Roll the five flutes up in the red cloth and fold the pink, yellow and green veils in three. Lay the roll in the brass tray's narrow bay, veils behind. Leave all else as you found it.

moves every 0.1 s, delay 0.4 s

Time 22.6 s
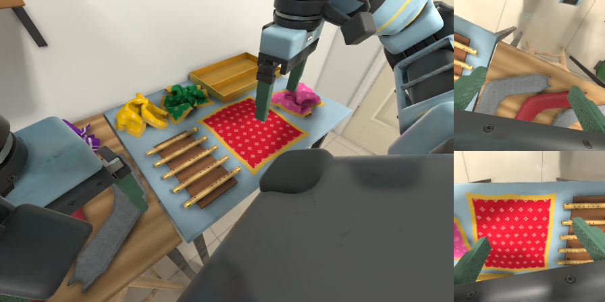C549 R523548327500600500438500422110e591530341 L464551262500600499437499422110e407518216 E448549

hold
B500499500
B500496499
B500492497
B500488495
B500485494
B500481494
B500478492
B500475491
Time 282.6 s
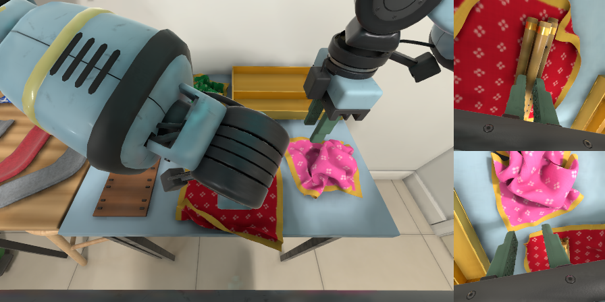C555 R540564310499600500499500400034e611513277 L503582296500591542503458591012e431509293 E500554

L500497498
L500493495
L501491494
L501490495
L500489496
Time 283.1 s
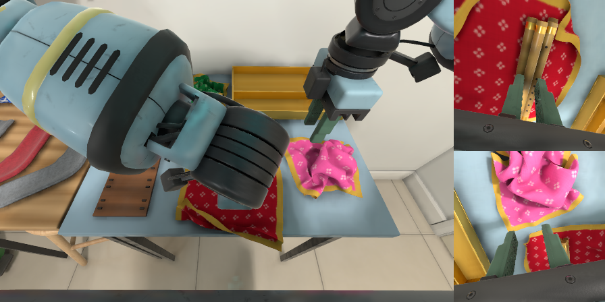C555 R540564310499600500499500400034e611513277 L503582296500591542503458591016e431509293 E500554

L498489497
L494490499498500500500
L489491501496500500508
L478492504492499500500
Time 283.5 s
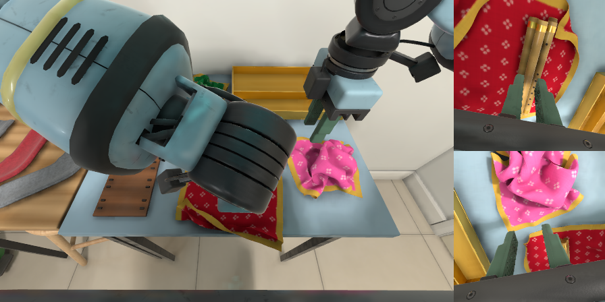C555 R540564310499600500499500400034e611513277 L503578294500591542503458591016e431506292 E500554

L468492506488499500500e458502493
L462492507485499500500e452504490
L461493508484499500510e454509489
L465495507486499500500e461510489
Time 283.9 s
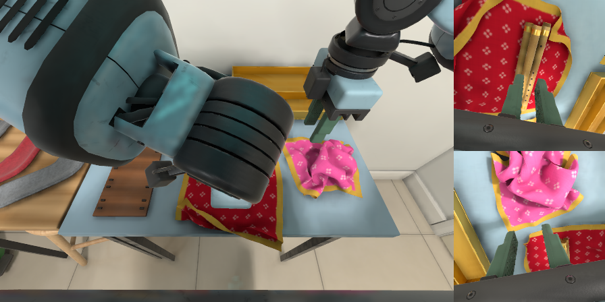C555 R540564310499600500499500400034e611513277 L500574293500592539503461592023e427505292 E500554

L471496506489499500500e472507490
L484498503494500500500
L495499501498500500500
hold
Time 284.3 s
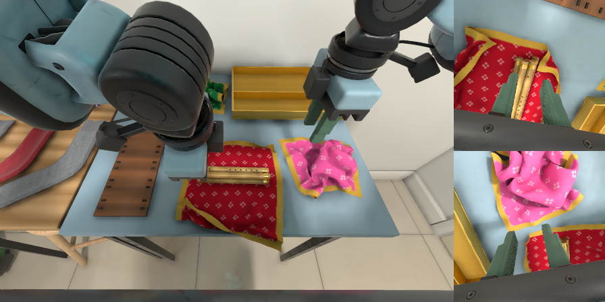C555 R540564311499600500499500400034e611513277 L485571297500598520502480598034e408508288 E500554

hold
R498500501 L501500501500496500500
R497501501 L502501502499492500500
R496502501 L502501503498489500500
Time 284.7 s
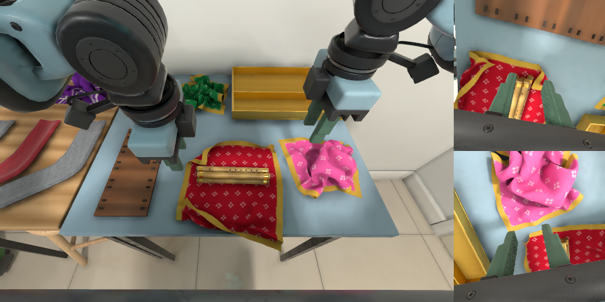C555 R540564311499600500499500400034e611513277 L477570298500600509501491600034e400510285 E500554

R496502502 L502501503498487499500
R495502502 L502501503499486499500
R495502502 L502501503499485499500
R495503502 L503501503498484499500
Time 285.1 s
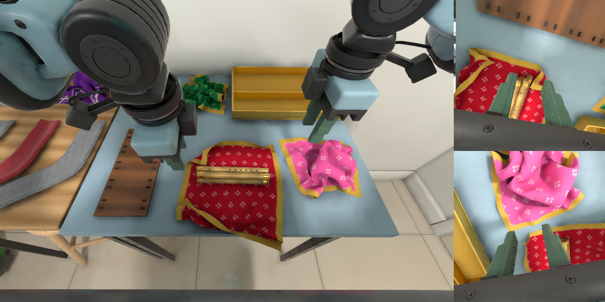C555 R540564311499600500499500400034e610513277 L478570299500600509495491600034e401510286 E500554

R494503502 L503501503498483499500e505497501
R493503502 L503502504499482499500
R494503502 L504502504499482499500
R494504503 L504502504498482499500
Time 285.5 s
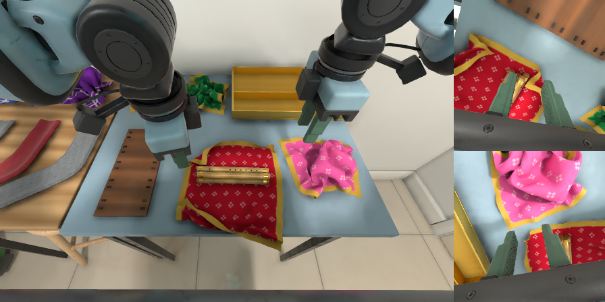C555 R538565312500600500499500400034e609513279 L479571300499600506475494597034e403510286 E500554

R494505503500501499500 L503502504498482499500
R493505502 L503502504499481499500
R493505502 L504503503499481499500e505497501
R494505502 L504503503499482499500
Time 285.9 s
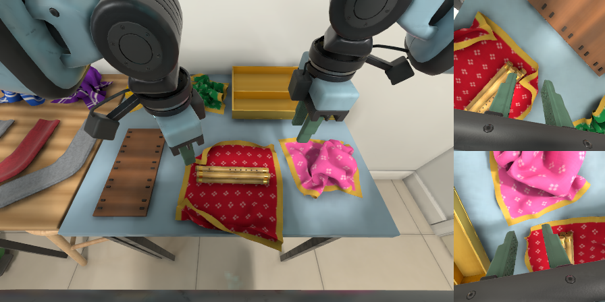C555 R535566312499600500500500400034e606514280 L480571301499600504450496587034e405509287 E500554

R494505502 L504502504499483499500
R494505503 L503503503499483499500
R494506503501500500496 L503503503499484500504
R494506502 L503503503499485500500
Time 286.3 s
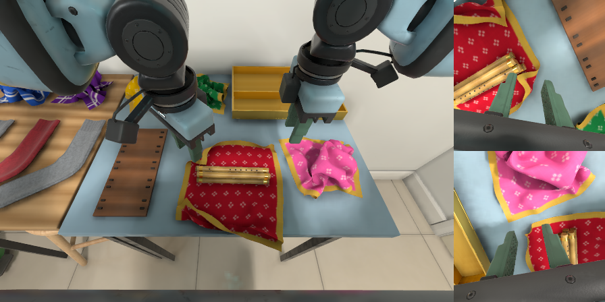C555 R532568313500600500499500400034e604514282 L482572303499600501428499569034e406509288 E500554

R495506501 L504504502500485500500
R495507501 L503506502500485500500
R494509502e495501503 L503507503500485500500e504498501
R494509502 L504508503500485500500
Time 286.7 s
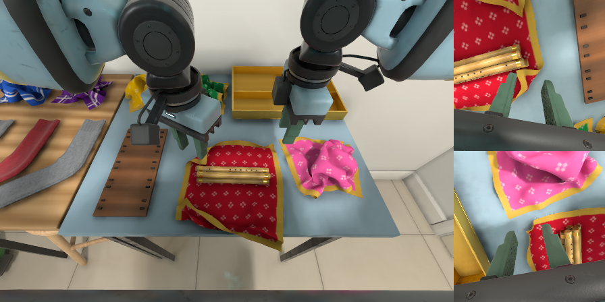C555 R530571315501600500499500400033e601515284 L483573304500600500413500549034e408509288 E500554

R494509502 L504508502500485499500
R495510502 L503508502500486500500
R496509502 L503508502500488500500
R497508501 L503507501500491500500
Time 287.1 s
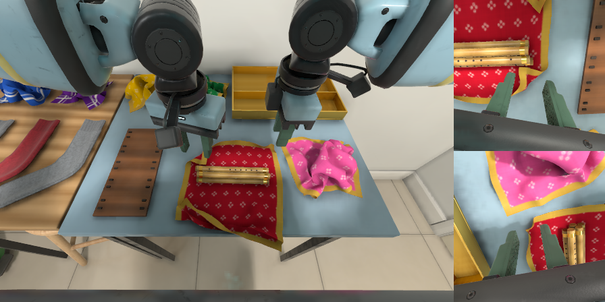C555 R527575315501600501499501400030e598517286 L485576306500600500403500525038e410509289 E500554

R497506500 L502505501500493500500
L501503501
hold
R500500500
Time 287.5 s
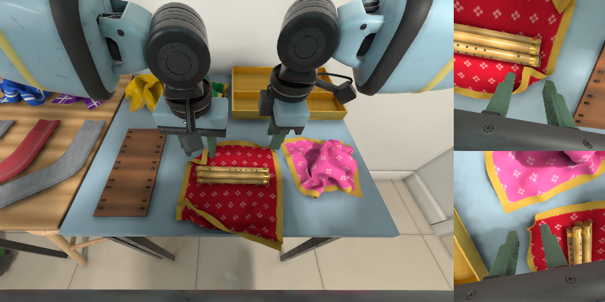C555 R525578316501600500499500400030e597518287 L486580306500600500400500507038e412510290 E500554

hold
hold
R500502500 L501501500
R500504500 L501503499500500500494
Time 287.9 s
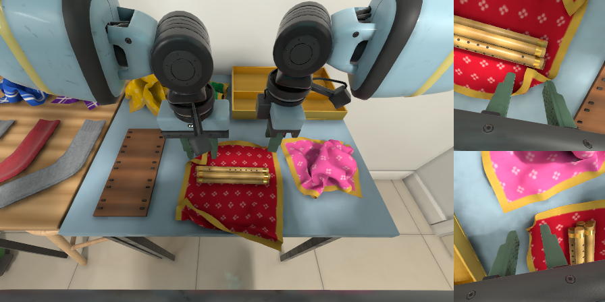C555 R524580316501600501499501400030e596519287 L486581307500600500400500501038e412511290 E500554

R500506499 L502505499
R500506499 L502506499
R500507500 L501507500
R500507500 L500507500
R500506500 L500507500
R500505500 L500506500
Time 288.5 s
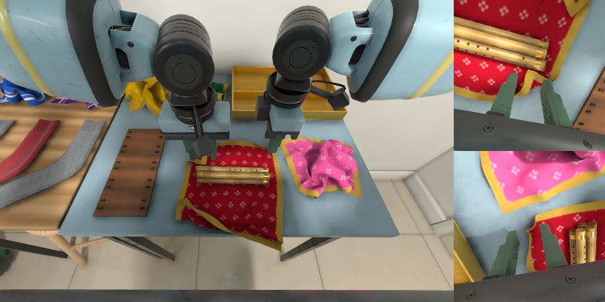C555 R524581316500600501499501400030e596520287 L487582306500600500400500501032e413512291 E500554

R500504500 L500504500
hold
R500501500
L500500500500499500490
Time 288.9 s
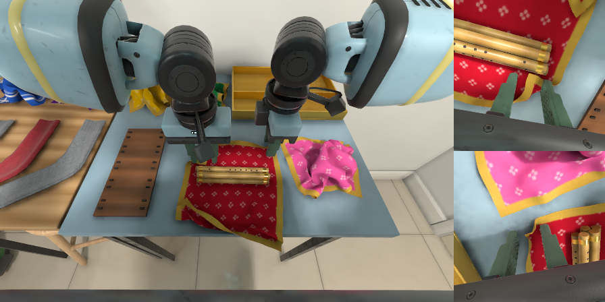C555 R524584316501600501499501400030e596522287 L487586306500600500400500501032e413514291 E500554

hold
hold
hold
R500500500499500500486 L500500500500500500494
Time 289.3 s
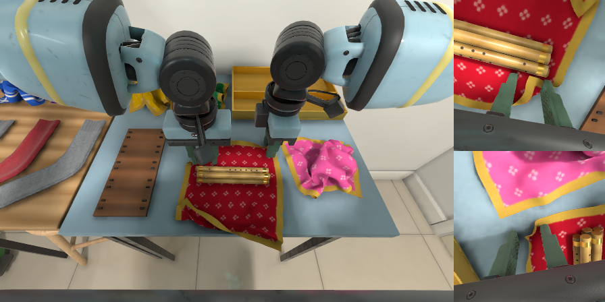C555 R524585316501600501499501400030e596522288 L487586306500600500400500501032e413514291 E500554

hold
hold
hold
hold
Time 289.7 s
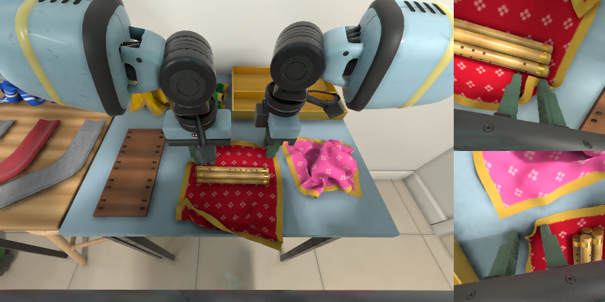C555 R524585316501600501499501400030e596522288 L487586306500600500400500500022e413514291 E500554

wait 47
R500500500500500500492 L500500500500500500492
R500500500500500500492 L500500500500500500492
R500500500500500500495 L500500500500500500495
L500500500500500500495
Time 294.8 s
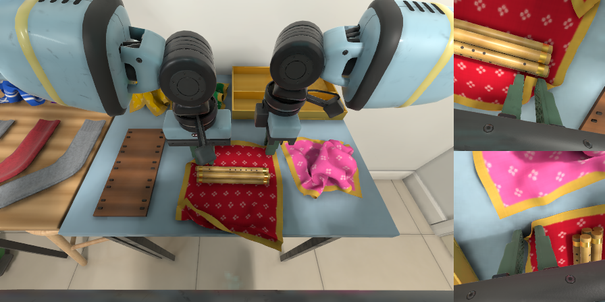C555 R524585316501600500499500400016e596522288 L487586306500600500400500500016e413514291 E500554

L500500500500500500495
hold
hold
hold
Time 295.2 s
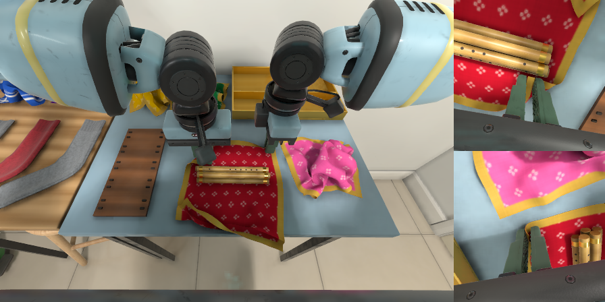C555 R524585316501600500499500400006e596522288 L487586306500600500400500500009e413514291 E500554

hold
hold
hold
hold
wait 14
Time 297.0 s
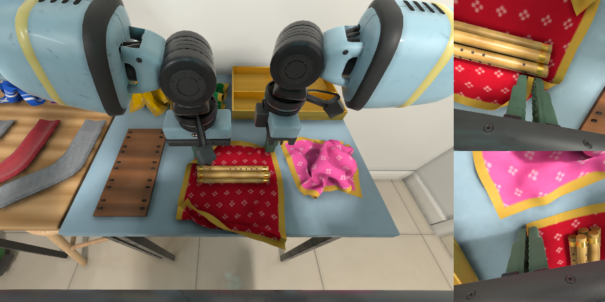C555 R524585316500600500499500400002e596522288 L487586306500600500400500500009e413514291 E500554

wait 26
R500500500 L499497501500505500500e500497499
L498494502500510500500e497495498
R500499500 L497491502501514500500e496497498
R500499500 L497491503501517500500e495498498
L496493503500518500500e495498498
R500499500 L496494504500518500500
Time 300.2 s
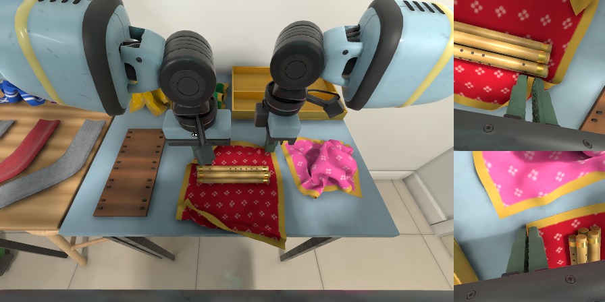C555 R524585316500600500499500400002e596522288 L487586306500600500400500503009e413513291 E500554

L496497504500518500500
L496499504500517500500
L496499505500517500500
L496499505500517500500
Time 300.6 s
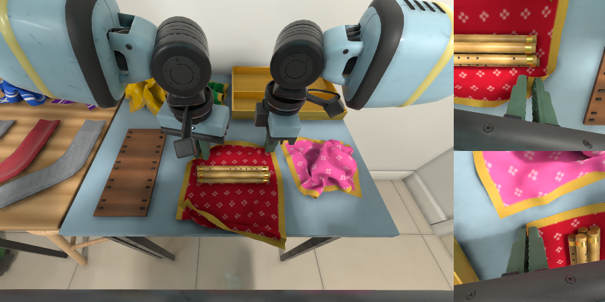C555 R524585316501600500499500400002e596522288 L486583308500600500404500526009e412512290 E500554

L496500505500518500500
R501500500 L496500505500518500500e498501500
L496500505500517500500e498499499
L496499505501517500500
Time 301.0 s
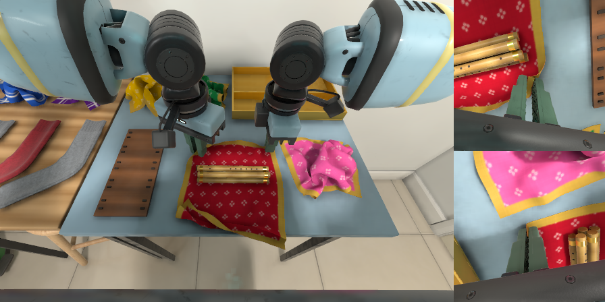C555 R524585316501600500499500400002e596522288 L484582310500600500416500554009e409514290 E500554

L496499505501517500500
L496500505500517500500
L497500505500517501500
L497500505500517501500
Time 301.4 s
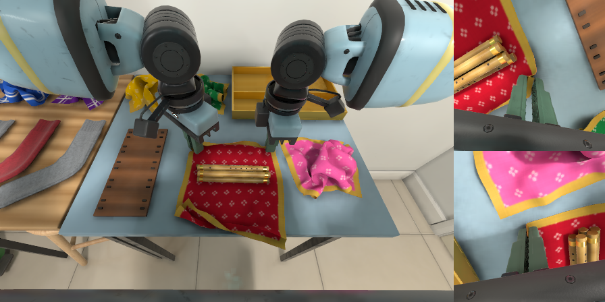C555 R524585316501600500499500400002e596522287 L482581312501600500430501572009e409515290 E500554

L497501504500517500500
L497502504500516500500e499502500
L498504505501516500500e500500500
R501500500 L498506505501517500500
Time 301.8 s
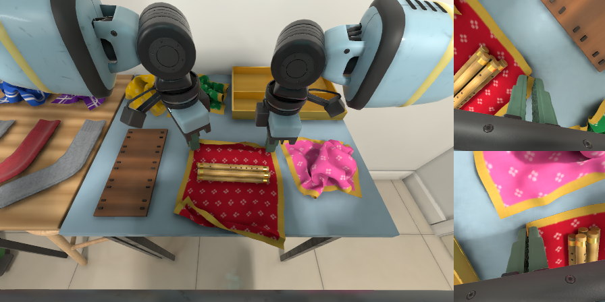C555 R524585316500600500499500400002e596522287 L481581314500600500454500589009e408516290 E500554

R501500501 L498507504500516500500
L498506504500515500500
L499505503500512500500
L499504502500509500500
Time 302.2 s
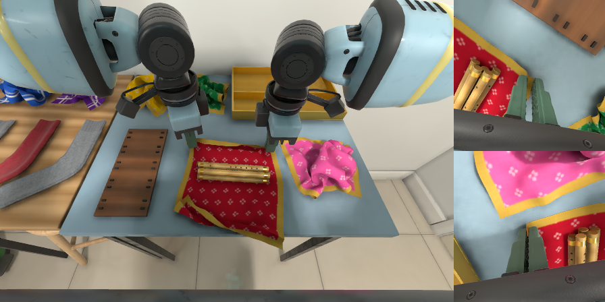C555 R524585316500600500499500400002e596522288 L480582316500600500475500597009e407517290 E500554

hold
L499501501
hold
hold
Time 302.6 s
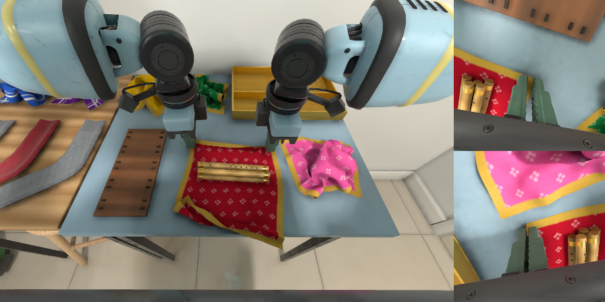C555 R524585316500600500499500400002e597522287 L479585317501600500497500600009e407519290 E500554

R501500502 L500500501
R501500504 L500500503
R500500505 L500500504
R500500505 L500500504
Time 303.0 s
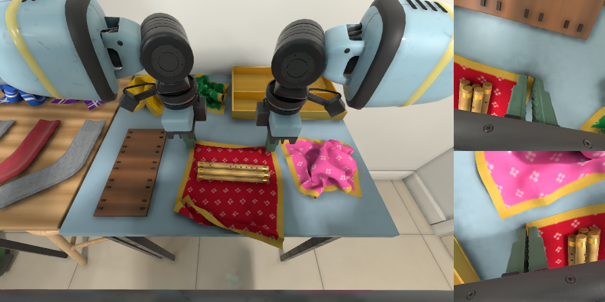C555 R524585316500600500499500400002e597522287 L479585318501600500501500600009e407520290 E500554

R500500506 L500500505
R500500507 L500500505
R500500507e497497501 L500500505
R500500507 L500500506
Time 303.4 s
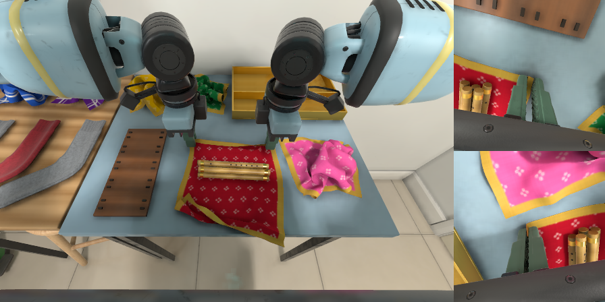C555 R525585318500600500499500400002e596522288 L479585319501600500501500600009e407520291 E500554

R500500508 L500500506
R500500508 L500500506
R499500508 L500500506
R499500508 L499500506500501500500
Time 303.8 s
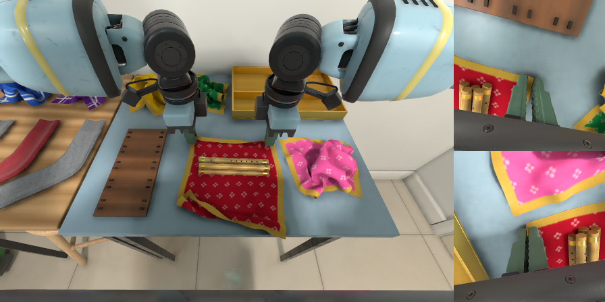C555 R525584321500600500499500400002e595522288 L479585321501600500501500600009e408520291 E500554

R500500507 L499500506
R500500507 L500500506e502497500
R500500506 L500500505
R500500506 L500500504
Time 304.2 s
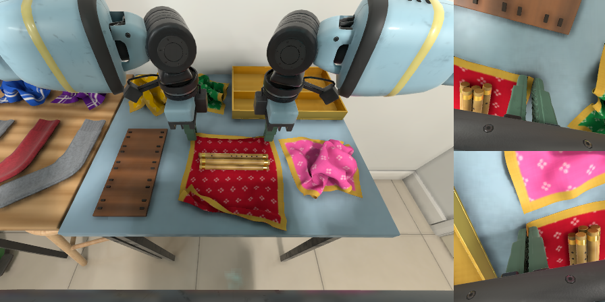C555 R524584324500600500499500400002e594522289 L479585324500600500501500600009e409521291 E500554

R500500505 L500501503
R500499504 L500500503
L500500502
R500500501
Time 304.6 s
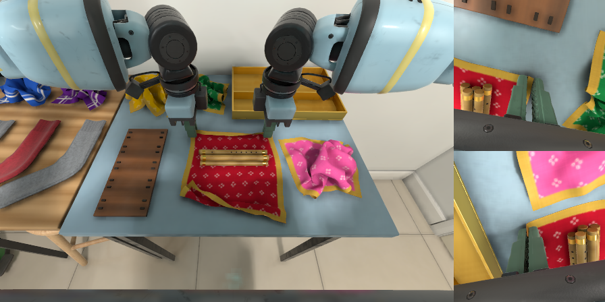C555 R524585327500600500499500400002e592523289 L479586326501600500502500600009e410521292 E500554

L500500500
hold
R500500499501500500500
R500496498503500500500 L500496499502499500500
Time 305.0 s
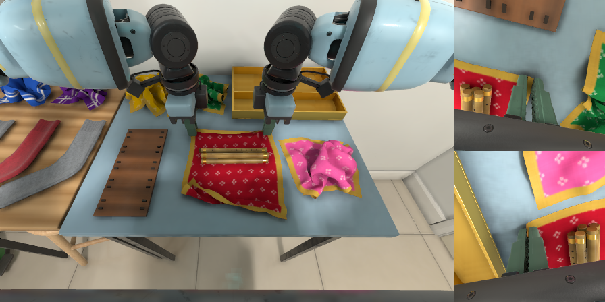C555 R524585328500600500499500400002e592523290 L479586327501600500502500600009e410521292 E500554

R500492497504500501500 L500492497505499500500
R500490496506500501500 L500490496507500501500
R501490495508500500500 L500490495508500501500
R500490493509500500500 L500490494508500500500
R500490492510500500500 L500491492509500500500
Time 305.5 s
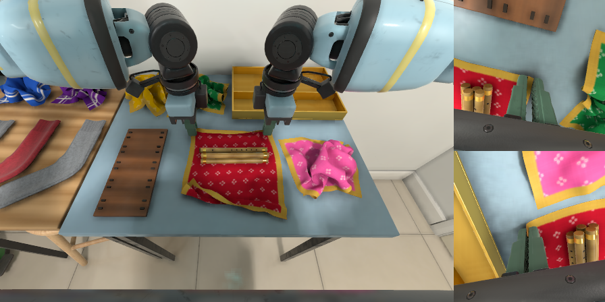C555 R524583328500600502499502400002e592522289 L479585327501600502501498600009e410521292 E500554

R501492491510500500500e508488494 L501493491510500500500
R501493491510500500500e508491494 L501494491510499500500
R501495491509500500500e507494495 L500495491510499500500
R500496491509500500500 L500495491510500500500
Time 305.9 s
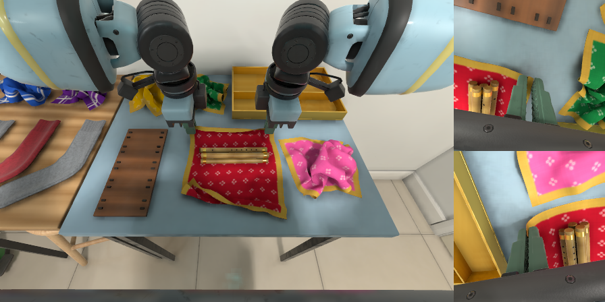C555 R524579325500599515499515401002e596519287 L479580325500599514501486599009e407517290 E500554

R500497490510500500500 L500497491509500500500
R500498491510500500500 L500498491509500500500e497493497
R501499491509500500500 L500499491510500500500e501494498
R501500491509500500500 L500500491510500500500e502496499
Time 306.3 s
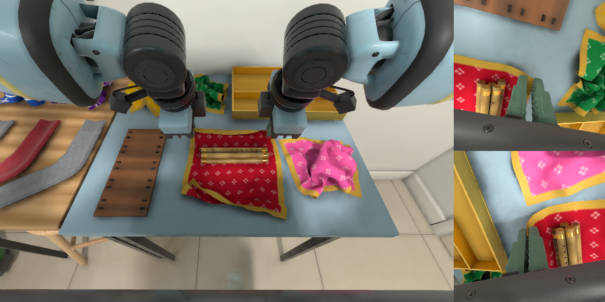C555 R524576321500595531499531405002e600515285 L479577320500595531501469595008e404513288 E500554

R500500490509500500500 L500501491509500500500e503498500
R500501490510500500500 L501501490509500500500
R501503490510500500500 L501502490510500500500
R501503490510500500500 L500503490510500500500
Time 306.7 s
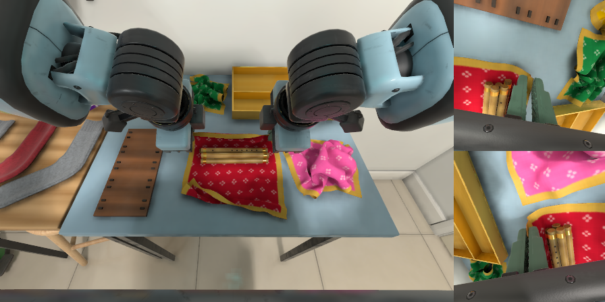C555 R525576318500590543499543410002e601514284 L479577317501590543500457590008e403511287 E500554

R500504490509500500500 L500505490510500501500
R501506490509500499500 L500507491509500501500
R501505494506500500500 L501505494506500500500
hold
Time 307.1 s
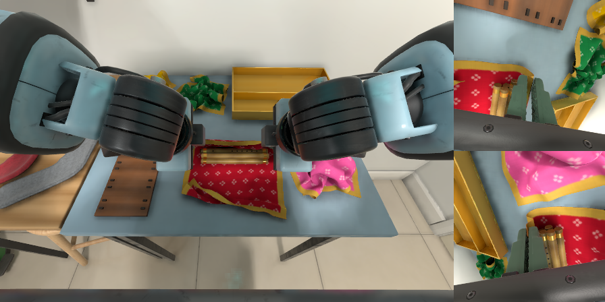C555 R525577314500583556499556417002e601514284 L479578313501583556500444583008e404511287 E500554

hold
hold
hold
hold
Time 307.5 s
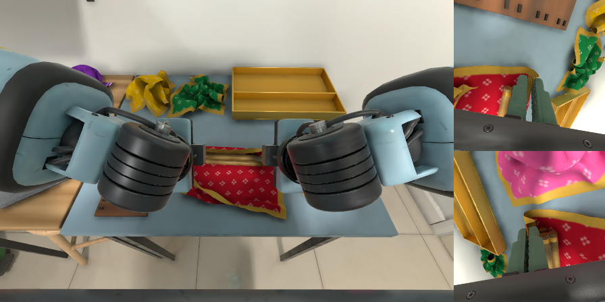C555 R525579310500576565499565424002e600516285 L480580309501577564501436577008e407513289 E500554

R500499500 L500499501
R500499501499501499512 L499499501499500500510
R500498501497501499500 L499499501497500500506
R500498500496500499500 L500499501496500500500
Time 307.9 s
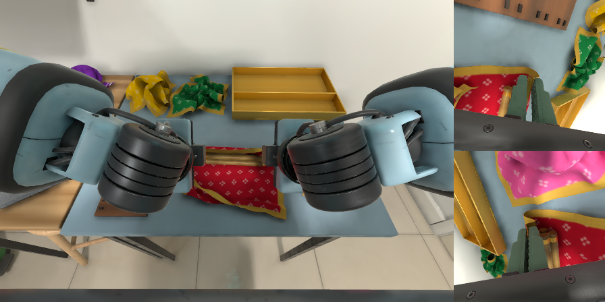C555 R525579310500576564499564424002e600516285 L480580309501577564501436577008e407513289 E500554

R500499500495500500500 L500499501495500500500
R500499501494500500508 L500499500494500500508
R500501500492500500500 L500500500492500500500
R501503498490500500500e502496498 L500502499490500500500e498500498
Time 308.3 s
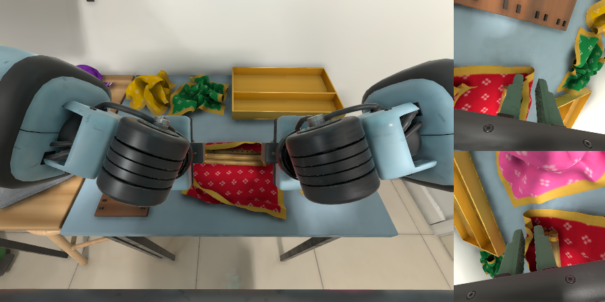C555 R525578311501578562499562422014e599516285 L479580310501578562501438578014e407512289 E500554

R501504497488500500500 L500505498488500500500
R501505495486500500500 L500505497486500500500
R501505493485500500500 L501505495486500500500
R501504492486500500500 L500505493486500500500e500502500
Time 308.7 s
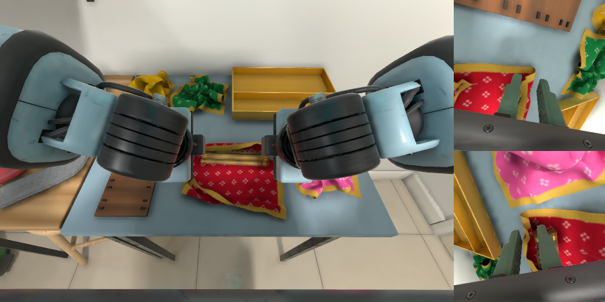C555 R525578311501584554499554416022e600515284 L479580310500584554501446584022e405512288 E500554

R501504490488500500500 L500504490488500500500
R500504487490500500500 L500503488490500500500
R500505486492500500500 L500505488492500500500
R500505488493500500500 L500506489493500500500
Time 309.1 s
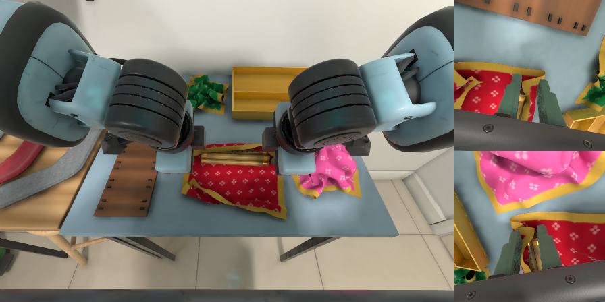C555 R525580308501594535499535406022e602515283 L480582308500593536501464593022e404513288 E500554

R500504490494500500500 L500504491493500500500
R500500491494500500500 L500500494494500500500
R501494493494500500500 L500493496494500500500
R501488495495500500500 L500487498495500500500
